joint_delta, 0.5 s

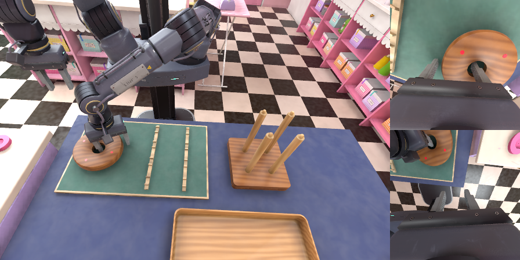R joints -11 5 -23 117 -21 56 -1, 350 -318 202, 0 0 -100, 0 -100 0, 45. L joints -26 83 32 57 -54 68 81, 476 -191 27, 0 0 -100, 24 -97 0, 82. Torso joints 510. Camera 888 -5 610, -60 15 -79, 17 98 6

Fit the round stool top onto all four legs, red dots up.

L499500500499501503499450
